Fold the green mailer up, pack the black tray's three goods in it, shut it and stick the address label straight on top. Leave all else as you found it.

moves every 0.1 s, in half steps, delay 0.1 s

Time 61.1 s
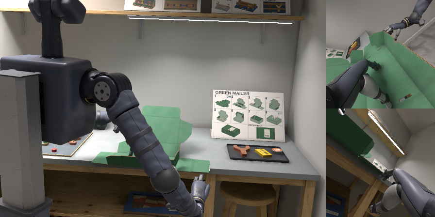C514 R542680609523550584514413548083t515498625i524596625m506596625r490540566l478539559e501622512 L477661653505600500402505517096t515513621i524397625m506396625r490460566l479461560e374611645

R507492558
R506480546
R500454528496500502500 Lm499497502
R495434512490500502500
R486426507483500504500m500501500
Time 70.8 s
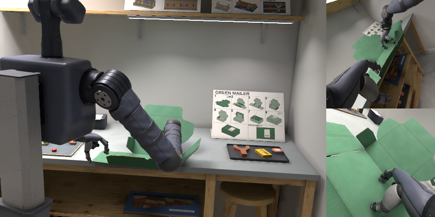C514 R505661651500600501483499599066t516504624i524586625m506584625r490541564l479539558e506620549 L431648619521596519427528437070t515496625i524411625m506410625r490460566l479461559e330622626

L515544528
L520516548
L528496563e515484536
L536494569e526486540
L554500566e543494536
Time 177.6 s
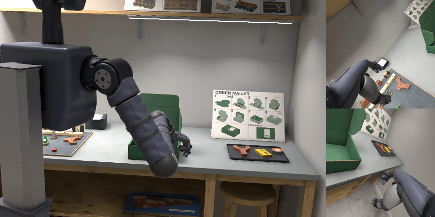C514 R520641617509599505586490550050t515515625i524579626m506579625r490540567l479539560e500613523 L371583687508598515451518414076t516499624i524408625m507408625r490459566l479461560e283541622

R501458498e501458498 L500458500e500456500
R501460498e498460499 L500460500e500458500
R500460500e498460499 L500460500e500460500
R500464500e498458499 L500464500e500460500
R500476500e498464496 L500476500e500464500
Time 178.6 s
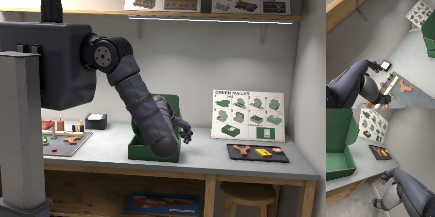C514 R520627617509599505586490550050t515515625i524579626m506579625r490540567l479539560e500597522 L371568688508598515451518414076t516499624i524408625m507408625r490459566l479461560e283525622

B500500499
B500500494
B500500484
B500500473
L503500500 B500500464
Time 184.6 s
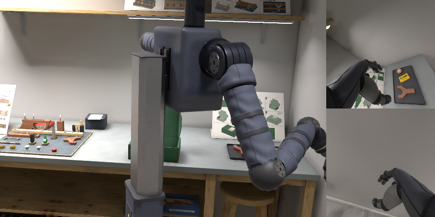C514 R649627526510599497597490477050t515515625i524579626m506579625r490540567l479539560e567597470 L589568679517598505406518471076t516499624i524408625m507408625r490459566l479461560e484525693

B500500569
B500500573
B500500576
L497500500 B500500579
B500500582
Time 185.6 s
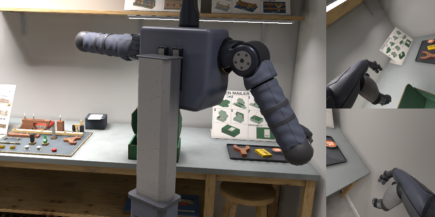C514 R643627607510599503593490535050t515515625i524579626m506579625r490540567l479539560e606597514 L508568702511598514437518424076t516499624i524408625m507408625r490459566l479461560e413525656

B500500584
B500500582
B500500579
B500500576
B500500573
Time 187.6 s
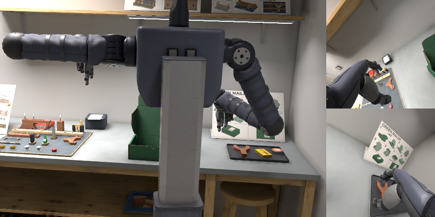C514 R578627681505599509548490587050t515515625i524579626m506579625r490540567l479539560e609597589 L414568664499598518503518402076t516499624i524408625m507408625r490459566l479461560e372525563

hold
R522516502499522502500
R543534507497544503500
R556544511497554503500
R561546512497554503500
R562544513497554503500
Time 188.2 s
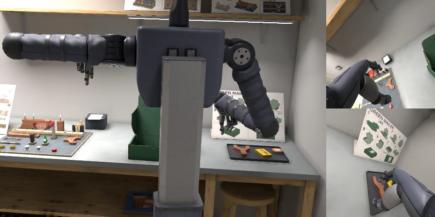C514 R585633682505600506569492572050t515515625i524579626m506579625r490540567l479539560e603600590 L414568664499598518503518402076t516499624i524408625m507408625r490459566l479461560e372525563

R561542512497554503500e469508531
R556536508497554503500e472504534
R553528505497554503500
R547520500499554504500
R541512495499554504500
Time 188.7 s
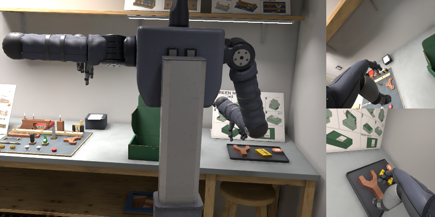C514 R601643684503600501595497530050t515515625i524579626m506579625r490540567l479539560e595602598 L414568664499598518503518402076t516499624i524408625m507408625r490459566l479461560e372525563

R530502492499548504500
R522496492500540503500
R512498495499524502500
hold
R501500498500502500500
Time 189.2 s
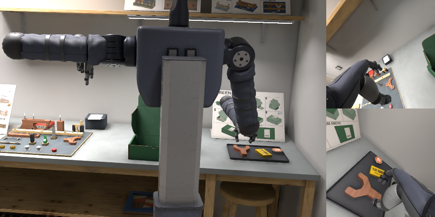C514 R608645683500600500600500491050t515515625i524579626m506579625r490540567l479539560e589602604 L414568664499598518503518402076t516499624i524408625m507408625r490459566l479461560e372525563

hold
R500502500
R500518500
R500538500
R500548500
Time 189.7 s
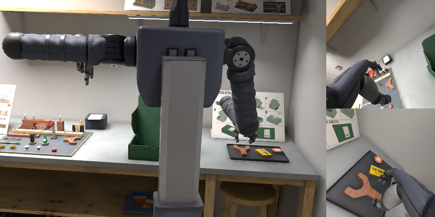C514 R608646683500600500599500490050t515515625i524579626m506579625r490540567l479539560e589602604 L414568664499598518503518402076t516499624i524408625m507408625r490459566l479461560e372525563

R500548500
R501548498
R500544497e499500502
R498526499
R500508500
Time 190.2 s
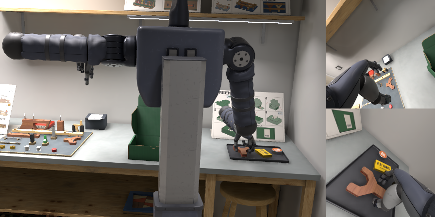C514 R608659682500600500599500490050t515515625i524579626m506579625r490540567l479539560e587603604 L414568664499598518503518402076t516499624i524408625m507408625r490459566l479461560e372525563

hold
R500500500t500504500i500496500m500496500
Rt500505500i500495500m500495500
Rt500505500i500495500m500495500
Rt500505500i500495500m500495500
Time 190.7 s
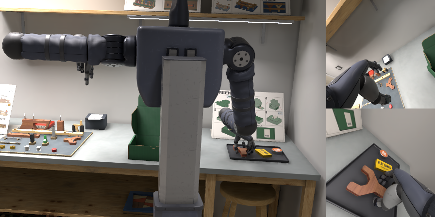C514 R608660683500600500599500490043t515518625i524576626m506575625r490540567l479539560e587602604 L414568664499598518503518402076t516499624i524408625m507408625r490459566l479461560e372525563

Rt500504500i500495500m500495500
Rt500504500i500494500m500495500
Rt500504500i500494500m500495500
Rt500505500i500494500m500495500
Rt500505500i500494500m500495500
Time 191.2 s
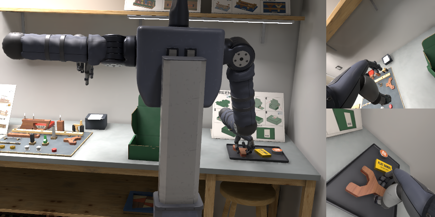C514 R608660683500600500599500490029t515524625i524568626m506568625r490540567l479539560e587602604 L414568664499598518503518402076t516499624i524408625m507408625r490459566l479461560e372525563

Rt500505500i500494500m500495500
Rt500503499i500498499m500499499r500500499
Rt500510497i499496498m500497498r500500498l500500498
Rt501517495i499493497m500495497r500500497l501500497
Rt502519495i499492498m500493498r500500497
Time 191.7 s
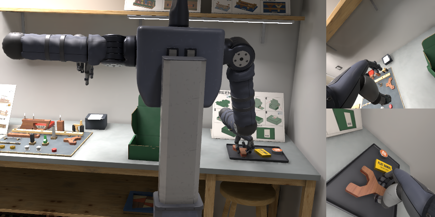C514 R608660683500600500599500490024t515526624i524565625m506565625r490540565l479539559e587602604 L414568664499598518503518402076t516499624i524408625m507408625r490459566l479461560e372525563

Ri499491498r500500497l501501497
Rt502517496r500500497
Rm499492497r500500497l500500498
Rr500500497l500500498
hold
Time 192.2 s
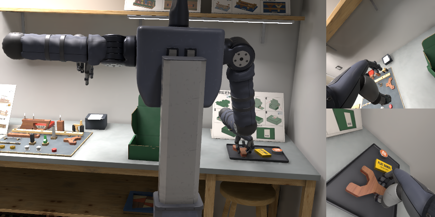C514 R608660683500600500599500490023t515528624i524565626m506565625r490540561l479540555e587602604 L414568664499598518503518402076t516499624i524408625m507408625r490459566l479461560e372525563

Rm500492497r500501497l500501498
hold
R500484500
R500456500t502517495r499501498l500501498
R494438495500494500500
R479436488500482500500
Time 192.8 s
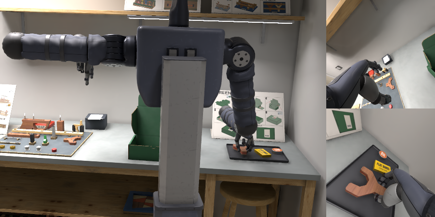C514 R608656683500600500599500490023t515527625i524565626m506565625r490541557l479541552e587602604 L414568665499598518503518402076t516499624i524408625m507408625r490459566l479461560e372525563

R462440476498468499500r500502499
R448444469500454500500
R433450462500446500500e533504442
R424458457500444500500e533500444
R415468455500444500500e524500450
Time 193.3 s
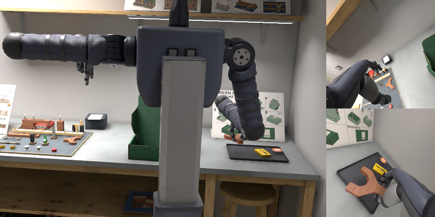C514 R597640676500600500597500523023t516528624i524565626m506565625r490543556l478541551e593604593 L414568664499598517503517402076t516499624i524408625m507408625r490459566l479461560e372525563

R404476453499446502500e514500455
R395486451499448502500e506500461
R388492450500448500500e500502469
R382498448500450500500e495504475
R380498447499450502500e490504481
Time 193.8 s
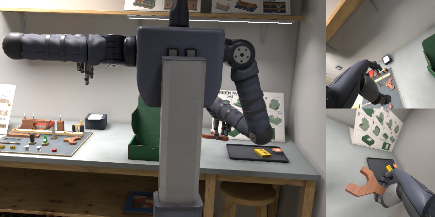C514 R571634663501600500574499567023t516528624i524565626m506565625r490543556l478541551e597604581 L414568664499598518503518402076t516499624i524408625m507408625r490459566l479461560e372525563

R382498451500450503500e486504488
R383498457500450503500e480508496
R383500465499454502500e468512510
R383498481499460502500e455512522
R388500497500464500500e446512533
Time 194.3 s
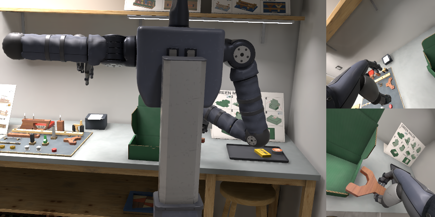C514 R538634651500600500537500593023t516528624i524565626m506565625r490543556l478541551e591606579 L414568664499598518503518402076t516499624i524408625m507408625r490459566l479461560e372525563

R393500512500470500500e440510541
R408502532499478502500e438508550
R426504558500486503500e441500558
R447508570
R464512569
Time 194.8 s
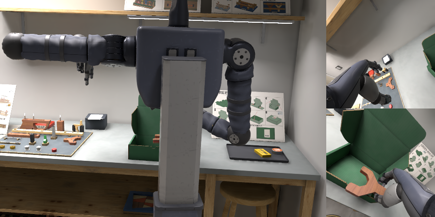C514 R512635657501600500513500599023t516528624i524565626m506565625r490543556l478541551e575608591 L414568664499598518503518402076t516499624i524408625m507408625r490459566l479461560e372525563

R478518555
R488524539
R497522526
hold
hold
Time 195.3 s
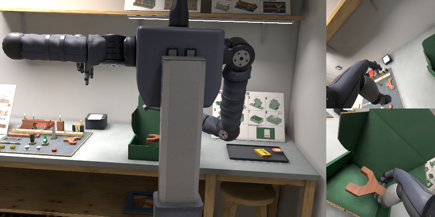C514 R506640670500600500513500599023t516528624i524565626m506565625r490543556l478541551e568607600 L414568664499598518503518402076t516499624i524408625m507408625r490459566l479461560e372525563

hold
hold
R500532500
R499566502
R500576500
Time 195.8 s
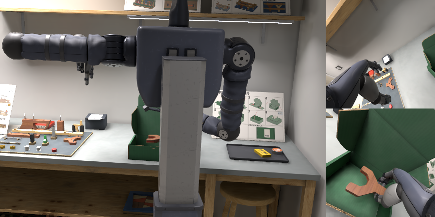C514 R506642671500600500513500599023t516528624i524565626m506565625r490543556l478541551e568607599 L414568664499598518503518402076t516499624i524408625m507408625r490459566l479461560e372525563

R500568500e503500497
R500556500
R502540501500500500500t501512497i499493498m500494498
R500520500t500504499i500498499m500498499
R500506500t500499500i500501500m500501500
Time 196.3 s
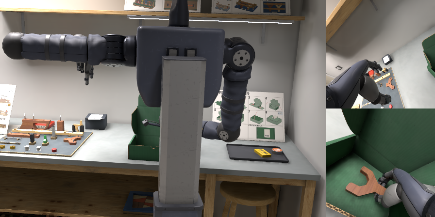C514 R506659671500600500513500599023t516527624i524565626m506565625r490543556l478541551e568607598 L414568664499598518503518402076t516499624i524408625m507408625r490459566l479461560e372525563

Rt500498500i500502500m500502500
Rt500497500i500503500m500503500
Rt500496500i500504500m500504500
Rt500495500i500506500m500505500r500498504l500500503
Rt500497500m500504500r500499503l500499503
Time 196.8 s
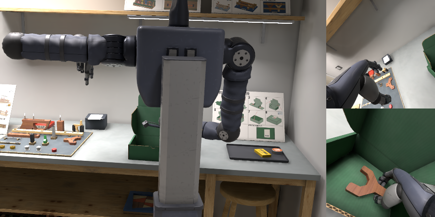C514 R506660671500600500513500599032t515523625i524569626m506569625r490543556l478541551e568607598 L414568664499598518503518402076t516499624i524408625m507408625r490459566l479461560e372525563

Rr500498507l501498506
Rr500499504l500499504
Rr500500504l500500503
Rr500500502l500500502
Rr500500502
Rr500500502
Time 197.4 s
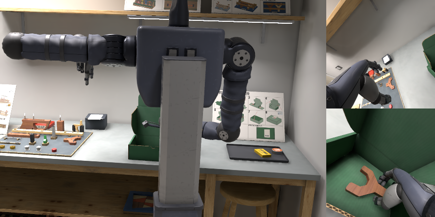C514 R506660671500600500513500599037t515521625i524573626m507573625r490541564l478540558e568607598 L414568664499598518503518402076t516499624i524408625m507408625r490459566l479461560e372525563

Rr500500502l501500501
R500494500r500499501
R500466497r500499501
R499436494500498500500l500499501
R503418484500494500500
R507414472500488500500t500497500i500503500m500503500e526500501
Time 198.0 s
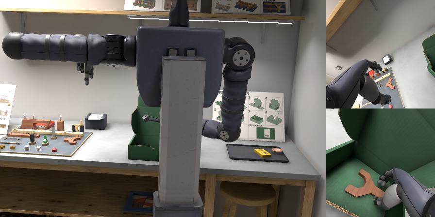C514 R506651670500600500512500599038t515520625i524573626m507573625r490540566l479539560e569607597 L414568665499598518503518402076t516499624i524408625m507408625r490459566l479461560e372525563

R515426450500486500500e539502488
R528444432500486500500t500497500i500503500m500504500
R546464423498488499500t500495500i500504500m500505500
R565480429498492499500t500496500
R587492452
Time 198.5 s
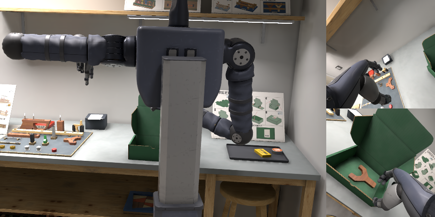C514 R513635654500600500500500600047t515516625i524578626m507578625r490540566l479539560e580608592 L414568664499598518503518402076t516499624i524408625m507408625r490459566l479461560e372525563

R604496478500502500500e600472464
R613498498500504500500e606462473
R619500511t500498500i500502500m500502500e604452478
R621502520498502499500e603442482
R623502527500504500500t500497500i500503500m500502500e600432487
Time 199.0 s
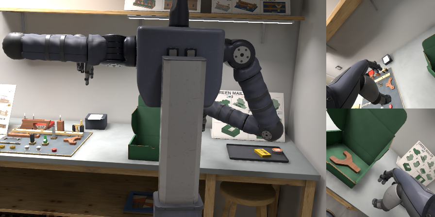C514 R542634651500600500501500600052t515513625i524580626m507581625r490540566l479539560e606599582 L414568665499598518503518402076t516499624i524408625m507408625r490459566l479461560e372525563

R624502533
R625504534500502500500t500498500i500502500m500502500
R627504535
R625502537500502500500t500498500i500502500m500503500
R624502536500504500500
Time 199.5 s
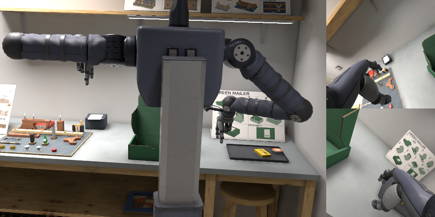C514 R576635660500600500503500600057t515511625i524583626m507583625r490540566l479539560e631579579 L414568664499598518503518402076t516499624i524408625m507408625r490459566l479461560e372525563

R624504536t500497500i500503500m500502500
R623506537e542418512
R620506537500502500500t500497500i500503500m500503500
R616510539500504500500
R613512542t500497500i499503500m500504500
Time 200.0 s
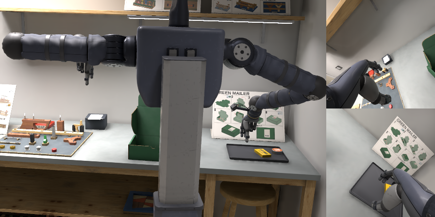C514 R609636670499600500506500600064t515507625i524587626m507586625r490540566l479539560e643557580 L414568664499598518503518402076t516499624i524408625m507408625r490459566l479461560e372525563

R610516543501502498500
R609518544501504498500t500496500i500503500m500503500
R606520544
R605520546500502500500t500496500i500504500m500503500
R604522547500504500500
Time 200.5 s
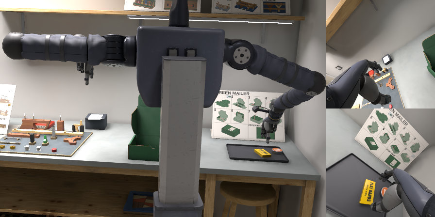C514 R638641682500600500508500600073t515503625i524590626m507591625r490540566l479539560e644554587 L414568664499598518503518402076t516499624i524408625m507408625r490459566l479461560e372525563

R596522544i500502500
R559514526
hold
R501500498
hold
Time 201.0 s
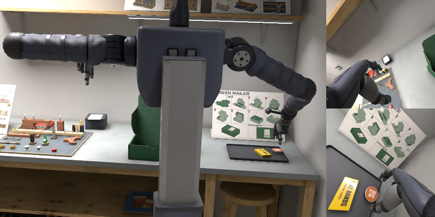C514 R654645689499600500510500600077t515501625i524593626m507592625r490540566l479539560e639561595 L414568665499598518503518402076t516499624i524408625m507408625r490459566l479461560e372525563

hold
R500522500
R500542500
R500550500
R503546500
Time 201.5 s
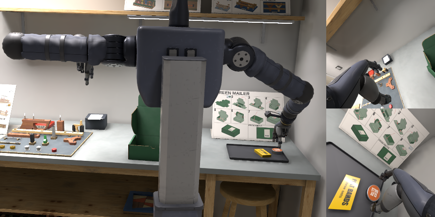C514 R654650689499600500510500600077t515501625i524593626m507592625r490540566l479539560e638565596 L414568664499598518503518402076t516499624i524408625m507408625r490459566l479461560e372525563

R501546498
R500544500
R500528500
hold
hold
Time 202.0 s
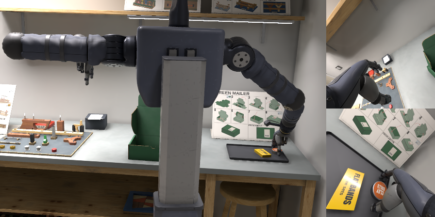C514 R655660689500600500510500600077t515501625i524593626m507592625r490540566l479539560e632573600 L414568665499598518503518402076t516499624i524408625m507408625r490459566l479461560e372525563

Rt500503500i500497500m500496500
Rm500495500
R500500500t500504500i500496500m500495500
Rt500503500i500496500m500495500
Rt500504500i500496500m500495500
Ri500496500m500495500
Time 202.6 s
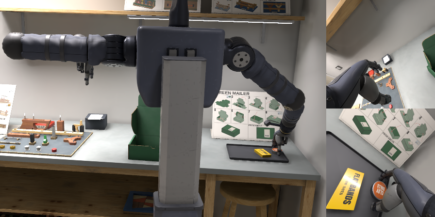C514 R655660689500600500510500600068t515504625i524588626m507587625r490540566l479539560e632573600 L414568664499598518503518402076t516499624i524408625m507408625r490459566l479461560e372525563

Rt500504500i500496500m500495500
Rt500503500i500496500m500495500
Rt500504500i500496500m500495500
Rt500504500i500495500m500495500
Rt500504500i500495500m500495500
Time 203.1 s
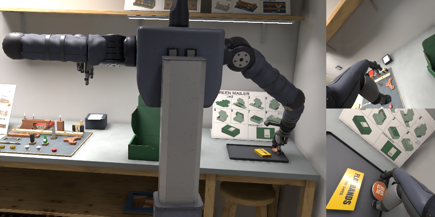C514 R655660689500600500510500600056t515509625i524582626m507579625r490540566l479539560e632573600 L414568664499598518503518402076t516499624i524408625m507408625r490459566l479461560e372525563

Rt500499500i500495500m499500500
Ri500495500m500501500
Ri500494500
Ri500494500
Rt500506499i500498499m500497499l500500499
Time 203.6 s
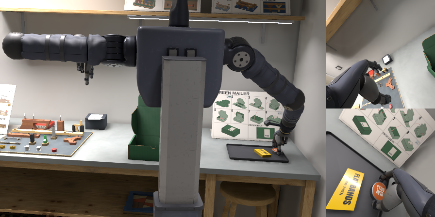C514 R655660689500600500510500600053t515509625i524575626m506578625r490540566l479539560e631573600 L414568664499598518503518402076t516499624i524408625m507408625r490459566l479461560e372525563

Rt501513499i499497499m500494499r500500497l501501498
Rt501518498i499495498m500493498l501500497
Rt501515499i499493499r500500497l501501497
Rt501516499i499491499m500492499r500500497
Rr500500497l501500498
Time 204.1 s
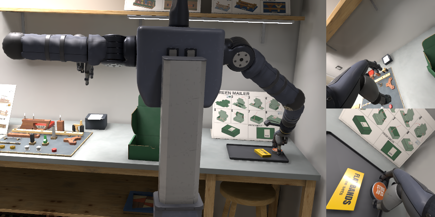C514 R655660689500600500510500600049t515512624i524575625m507576625r490540563l479539557e631573600 L414568664499598518503518402076t516499624i524408625m507408625r490459566l479461560e372525563

Rr500500497l500500498
hold
R500496500r500500497l500500498
R498472499
R495446496r500501498l500501498
